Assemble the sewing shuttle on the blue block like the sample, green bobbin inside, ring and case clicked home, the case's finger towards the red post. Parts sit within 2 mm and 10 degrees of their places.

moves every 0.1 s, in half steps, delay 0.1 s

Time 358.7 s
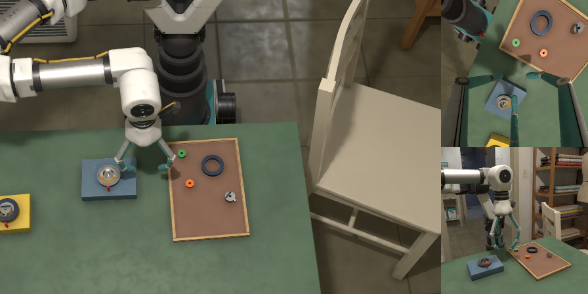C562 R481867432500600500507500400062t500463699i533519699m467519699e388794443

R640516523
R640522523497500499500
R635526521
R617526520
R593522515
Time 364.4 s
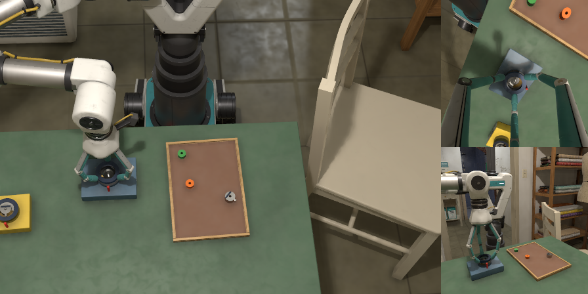C562 R455872427500600500507500400051t500468699i528516699m472516699e370799460

hold
R503498503
R503500503498500501500
hold
R503502503
R503502501
R501504502
R501504502
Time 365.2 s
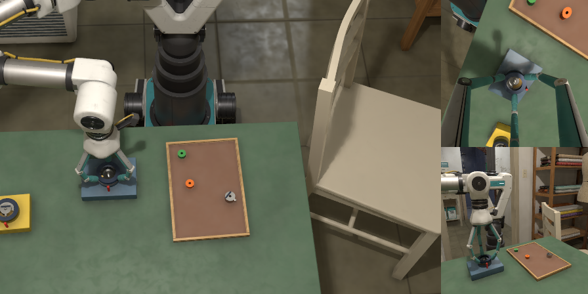C562 R456873427500600499507499400051t500468699i528516699m472516699e370800460

R502504504
R502504504
R503504501
hold
R503502501
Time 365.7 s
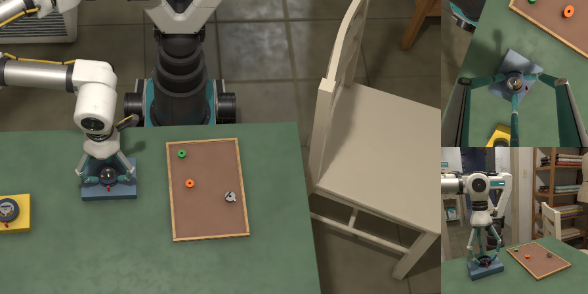C562 R455875427500600499507499400051t500468699i528516699m472516699e370800460

R501502502
R502504504
R501504502
R503504501
R503506501
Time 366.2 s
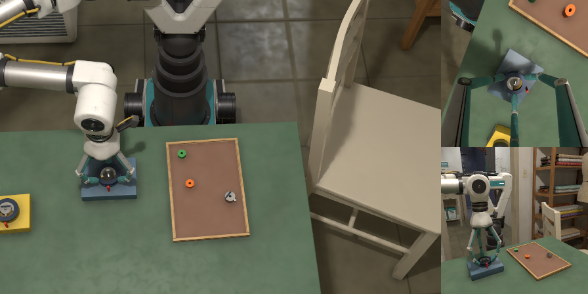C562 R455875427500600499507499400051t500468699i527516699m472516699e370801460

hold
R502506504
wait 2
R501510502t500509499i491493498m511493498
R503514501t500521495i476485493m526485492
R503516501t500534489i460476483m541476483
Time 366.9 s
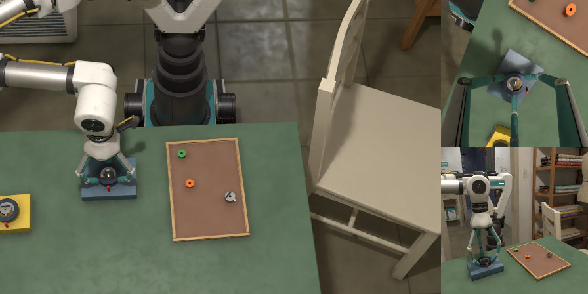C562 R455876427500600499507499400050t500469699i527515699m473515699e370801460

R503518503t500539486i454474479m546473479
R503522503
R503524501i454474479m546473479
R503528501
R503530501
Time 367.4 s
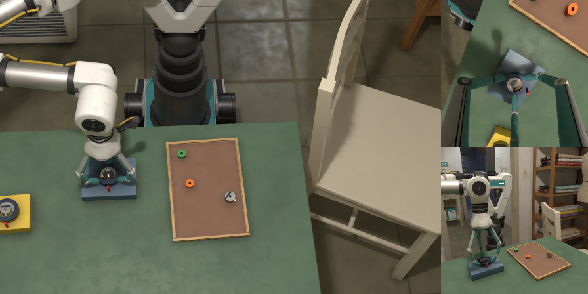C562 R455877427500600499507499400048t500470698i526514698m473516698e370802460

hold
hold
R501520502
R501512502
R501504502e494496507
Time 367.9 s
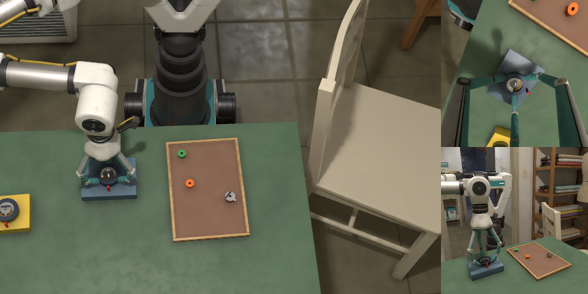C562 R455877427500600499507499400047t500470697i526514698m474516698e370802460

R501496502
R501492502
R503488501
hold
hold
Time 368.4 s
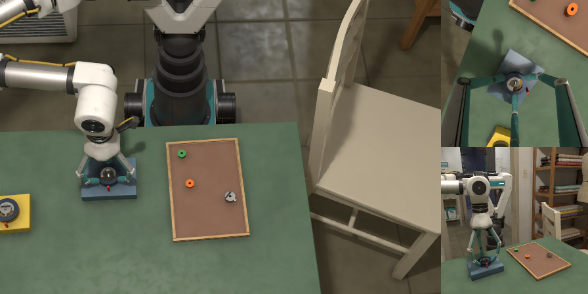C562 R455876427500600499507499400048t500470698i526514698m474516698e370801460

R503490501
hold
hold
R503490501t500520495i475486492m524486492
R503488501t500501500i500500501m500500501
Rt500499500i501500500m499500500
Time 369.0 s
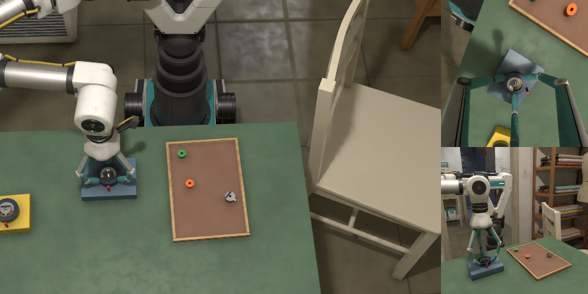C562 R455876427500600499507499400050t500469698i527515699m473516699e370801460

R503484501t500499500i501501500m499501500
R506472504500498500500t500499499i501501499m499501499
R514460507501494502500t500498500i502502500m498501500
R542452521501484502500i503502500m497502500
R575452533503472501500t500497501
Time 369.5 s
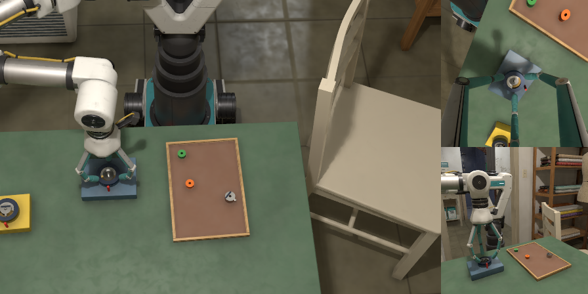C562 R457870428500600499510499400056t500466698i530517699m470518699e372798458

R601466544502464499500t500498501i502502501m498501501e563476434
R614482547502460499500t500498501m498500501e580464427
R599496543502466499500e575414446
R578502534502474499500e573364471
R554504525500482500500e561346496
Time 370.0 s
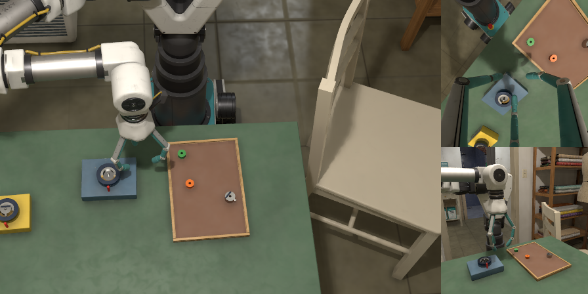C562 R477867436500600500533500406061t500463699i532519700m468518700e387785445

R544504521500484500500e549386498
R538506518500486500500e541436493
R551510522500482500500e549474477
R574518531499474498500e572492460
R590524538500470500500
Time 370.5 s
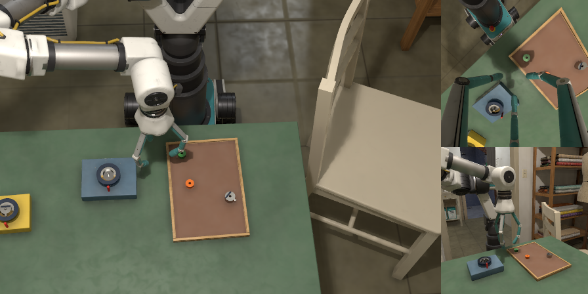C562 R486869440499600499544500410061t500463699i532519700m468518700e399770442

R587526537502476499500
R567522530
R541512519
R518506512499498498500
hold
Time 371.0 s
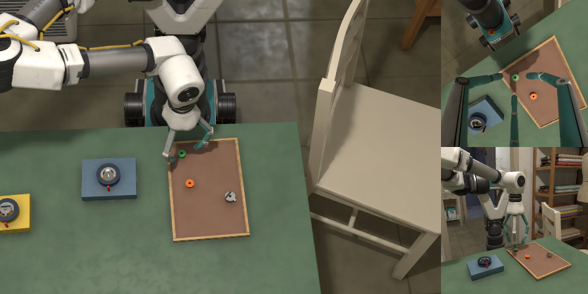C562 R498873445500600500553500415061t500463699i532519700m468518700e413771435

hold
hold
hold
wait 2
R503514501t500505500i495497500m505498500
R503532501
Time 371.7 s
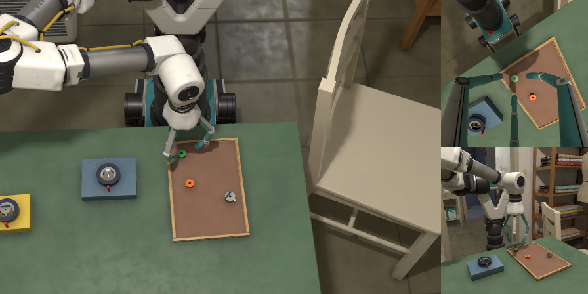C562 R499873445500600500554500416059t500464699i531518700m468518700e413771435

R503544501t500505500i495497500m505498500
R503544501t500505500i495497500m504497500
R501534502t500505500i495497500m504497500
R501522502t500505500i495497500m504497500
R501512502t500505500i495497500m505497500
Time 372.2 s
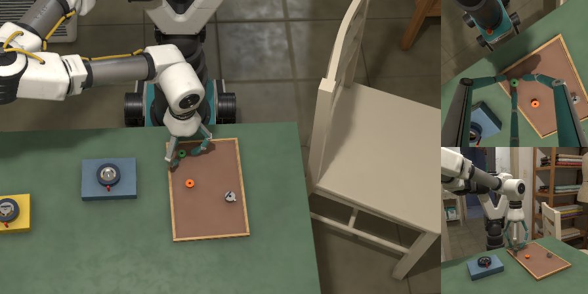C562 R499881445500600500554500416041t500473699i523513700m476514700e414776432

Rt500504500i495497500m505498500
Rt500504500i495497500m505498500
Rt500504500i495497500m505497500
Rt500504500i495497500m504497500
Rt500504500i495497500m504497500
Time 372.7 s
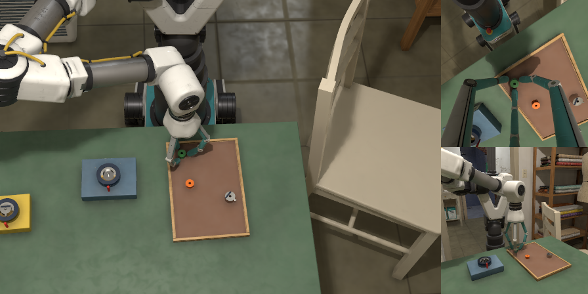C562 R499882445500600500554500416025t500480699i515509700m483510700e414777432

Rt500504500i495497500m504497500
Rt500504500i495497500m504497500
Rt500504500i495497500m505498500
R501494502t500501500i497498499m503499499
R501476502t500505498i492495496m508496497
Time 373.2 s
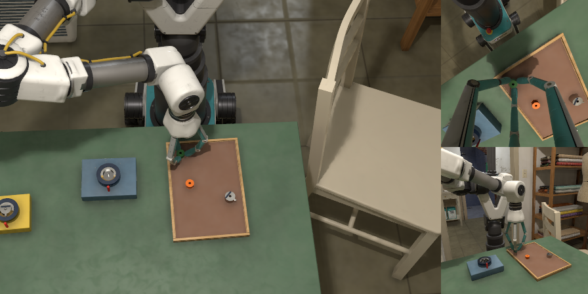C562 R499882445500600500554500416016t500483700i510506701m487508700e414777432

R496454500e483468516
R474428489i493496497m506496497e452454536
R443418479
R412430466i494497498
R388452457m506496498
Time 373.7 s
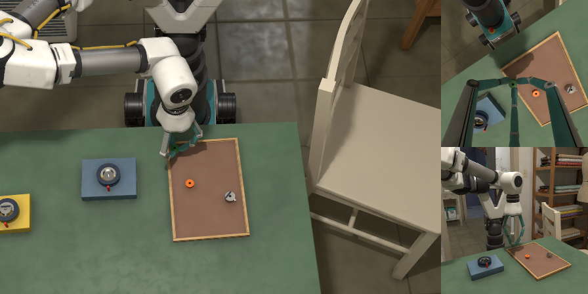C562 R491870442500600499554499416015t500484699i510506699m488507699e404770439

R375474451
R370488449e378526585
R370500449
R374506449
R396516460
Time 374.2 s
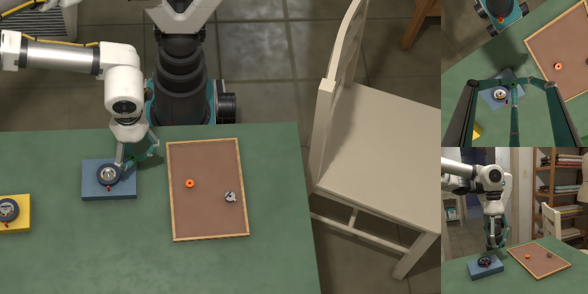C562 R466867431501600500554500416015t500484699i510506699m487507699e379775456

R425524471
R456522484
hold
hold
hold
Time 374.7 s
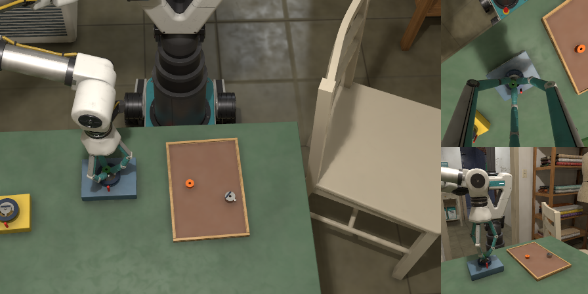C562 R455871427500600500554500416015t500484699i510506699m487507699e372780461

hold
hold
Ri494495498m506495498
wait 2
R503498503
R507498501
R509500501
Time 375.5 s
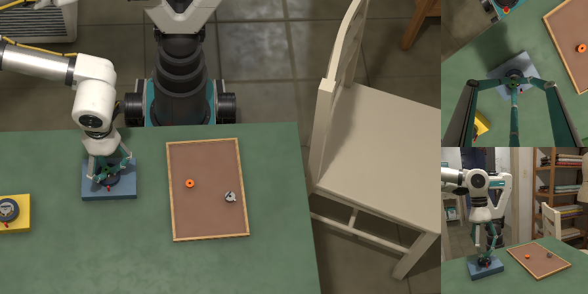C562 R455871427500600500554500416015t500483699i510505700m487506699e373780461

R506502499
R504502500
R503504501
hold
R503504501
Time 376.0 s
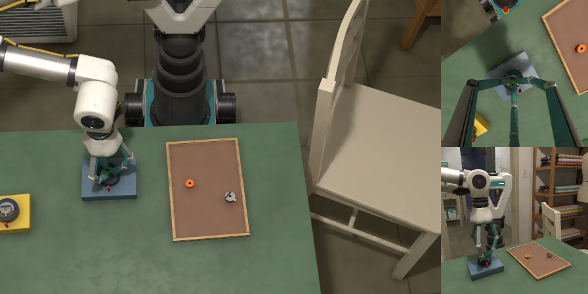C562 R456872427500600500554500416015t500483699i510505700m487506699e373780460

hold
R501504502
hold
R501504502
hold
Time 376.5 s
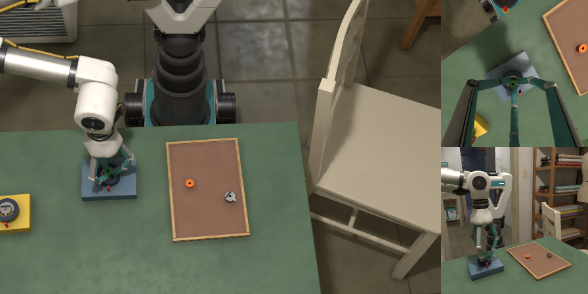C562 R456873427500600500554500416015t500483699i510505700m487506699e373781460

R503504503
hold
hold
hold
R501498502t500504499i496497498m504497499
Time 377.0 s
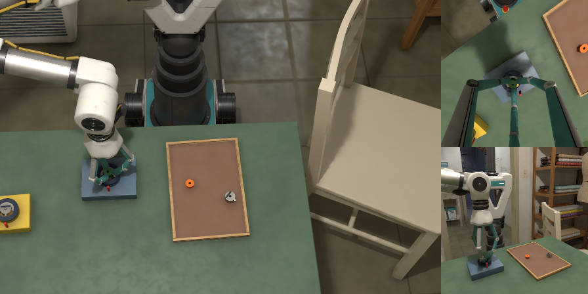C562 R456873427500600500554500416015t500483699i509505699m487506699e373781460

Rt500501500i499499500m501499500
R501496502t500499500i501500500m500501500
R503492501t500499500i501501500m499501500
R513478501500498500500t500498500i502501500m498501500
R530466498500496500500t500498500i502501500e519476488
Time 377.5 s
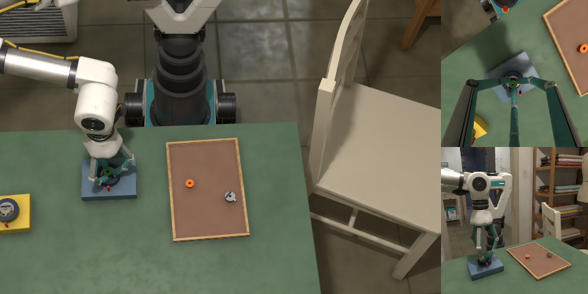C562 R456873427500600500554500416018t500482699i511506700m486508700e373781460

R562462493500492500500t500494500i506503500m495503500e547464463
R597468487500486500500i509505500m495503500e575460437
R621480483501482502500t500498500m496503500e598466419
R632488483501480502500e610474416
R637494485500480500500i501501500e614482421
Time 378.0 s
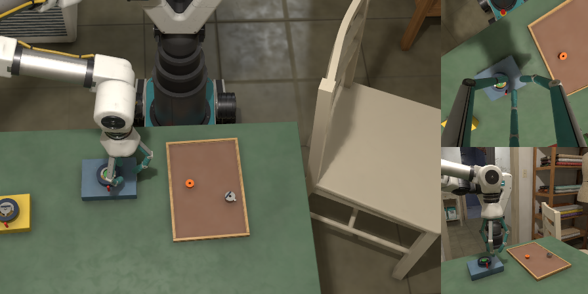C562 R471868424500600500560500420033t500477699i520511700m480511700e389773448

R637500485499480498500
R636504483499480498500
R636508483499480498500
R636514483499478498500e621508446
R636516483499478498500
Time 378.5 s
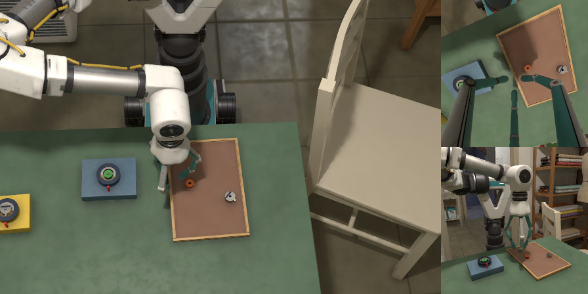C562 R498868420499600500571501429033t500477699i520512700m480511700e414772434

R634522484499480498500
R631524485500480500500
R612524487500486500500
R589518490499490498500
R557510495
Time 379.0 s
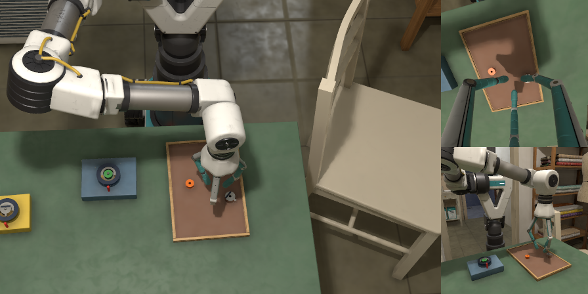C562 R523873417499600501579501439033t500477699i520512700m480511700e437777427

hold
hold
hold
hold
hold
hold
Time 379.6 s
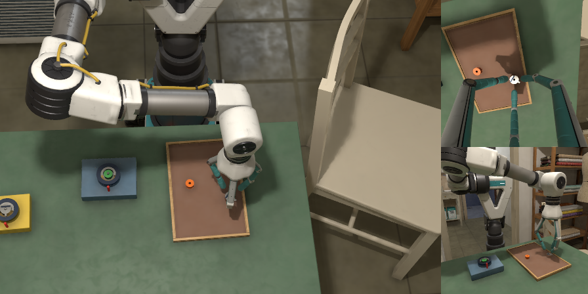C562 R528874416500600500580500440033t500477699i520512700m480511700e440778426

hold
R501514502e504504498
R501526502
R501536502
R501534502
R502528504
